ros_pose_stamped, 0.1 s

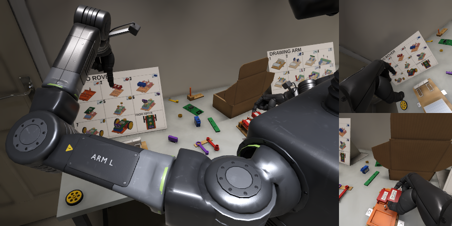R 371 -360 86, 15 55 -82, 96 -27 0, 22, tips 16 20 124, 16 70 125, 6 45 63, -10 43 56, -22 42 51. L 567 210 361, 0 2 -100, -96 27 0, 37, tips 15 -11 124, 15 -83 125, 6 -43 74, -10 -40 66, -21 -39 59. Base. Camera -94 386 667, 70 -42 -57, -54 -84 -4
right_pose: {position: {x: 0.3714, y: -0.3605, z: 0.0857}, orientation: {x: -0.761, y: -0.576, z: -0.239, w: 0.181}}
right_gripper: {position: 0.0224}
right_thumb: {thumb_x: 0.0161, thumb_y: 0.0198, thumb_z: 0.1244}
right_index: {index_x: 0.0157, index_y: 0.0697, index_z: 0.1252}
right_middle: {middle_x: 0.0065, middle_y: 0.0446, middle_z: 0.0625}
right_ring: {ring_x: -0.0100, ring_y: 0.0432, ring_z: 0.0561}
right_little: {little_x: -0.0220, little_y: 0.0417, little_z: 0.0508}
left_pose: {position: {x: 0.5672, y: 0.2098, z: 0.3606}, orientation: {x: -0.604, y: 0.797, z: 0.008, w: 0.008}}
left_gripper: {position: 0.0373}
left_thumb: {thumb_x: 0.0147, thumb_y: -0.0109, thumb_z: 0.1243}
left_index: {index_x: 0.0146, index_y: -0.0831, index_z: 0.1251}
left_middle: {middle_x: 0.0065, middle_y: -0.0433, middle_z: 0.0744}
left_ring: {ring_x: -0.0100, ring_y: -0.0399, ring_z: 0.0657}
left_little: {little_x: -0.0212, little_y: -0.0392, little_z: 0.0595}
base: {forward: 0.0000, left: 0.0000, turn_left: 0.000}

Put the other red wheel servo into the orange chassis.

right_pose: {position: {x: 0.3720, y: -0.3596, z: 0.0822}, orientation: {x: -0.765, y: -0.579, z: -0.217, w: 0.181}}
right_gripper: {position: 0.0068}
right_thumb: {thumb_x: 0.0178, thumb_y: 0.0378, thumb_z: 0.1203}
right_index: {index_x: 0.0177, index_y: 0.0526, index_z: 0.1204}
right_middle: {middle_x: 0.0065, middle_y: 0.0446, middle_z: 0.0624}
right_ring: {ring_x: -0.0101, ring_y: 0.0430, ring_z: 0.0560}
right_little: {little_x: -0.0214, little_y: 0.0413, little_z: 0.0512}
left_pose: {position: {x: 0.5671, y: 0.2097, z: 0.3606}, orientation: {x: -0.604, y: 0.797, z: 0.007, w: 0.008}}
left_gripper: {position: 0.0375}
left_thumb: {thumb_x: 0.0147, thumb_y: -0.0106, thumb_z: 0.1243}
left_index: {index_x: 0.0147, index_y: -0.0833, index_z: 0.1251}
left_middle: {middle_x: 0.0065, middle_y: -0.0434, middle_z: 0.0738}
left_ring: {ring_x: -0.0101, ring_y: -0.0400, ring_z: 0.0658}
left_little: {little_x: -0.0214, little_y: -0.0396, little_z: 0.0591}
base: {forward: 0.0001, left: 0.0001, turn_left: 0.000}
